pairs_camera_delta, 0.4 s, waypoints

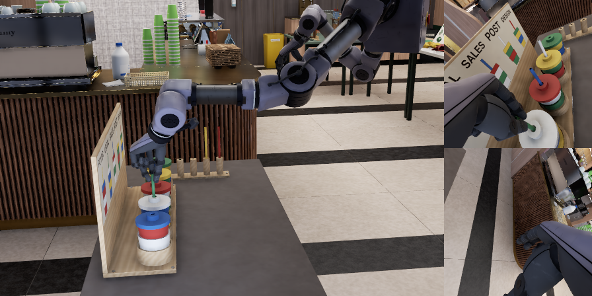R 286 -316 2102, 25 84 48, -86 -3 50, 96, tips 15 -12 123, 26 105 124, 5 106 125, -16 106 122, -40 102 103. L -181 75 1373, 2 95 30, 71 20 -68, 2, tips 15 -38 125, 21 -53 126, 5 -56 125, -11 -40 64, -27 -37 57. Base. Camera 670, -2 -95 -30

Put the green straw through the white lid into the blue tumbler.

R: position x=+0 y=+0 z=+0 | L: position x=+0 y=+1 z=+1 rotation rx=-0.1 ry=+0.0 rz=+0.1 grip=+6 thumb thumb_x=+0 thumb_y=+4 thumb_z=+0 index index_x=+0 index_y=-4 index_z=+0 middle middle_x=+0 middle_y=-4 middle_z=+0 ring ring_x=+0 ring_y=+0 ring_z=+0 little little_x=+0 little_y=+0 little_z=+1 | base forward=+0 left=+0 turn_left=+0.0
